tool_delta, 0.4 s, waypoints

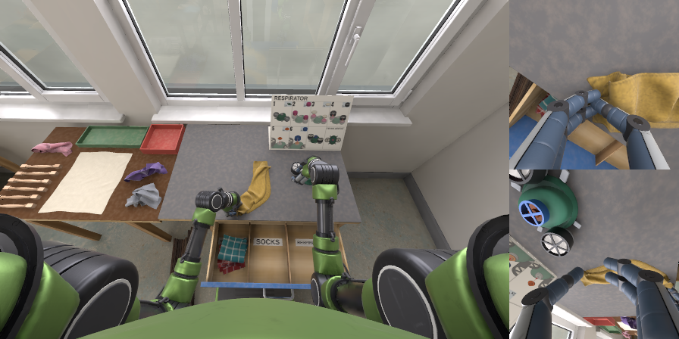R 195 709 428, -27 93 25, -37 14 -92, 29, tips 0 -24 145, 12 22 147, -12 23 147. L -99 824 296, 1 100 1, 82 -2 58, 0, tips 0 4 143, 12 0 146, -12 0 145. Base. Head 0 57. Camera 1601, 0 84 54, 100 0 0

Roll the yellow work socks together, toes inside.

R500500500500500500501t500500500i500499500m500501500 L499489502499499500500t500484491i500515492m500511494 B500500500
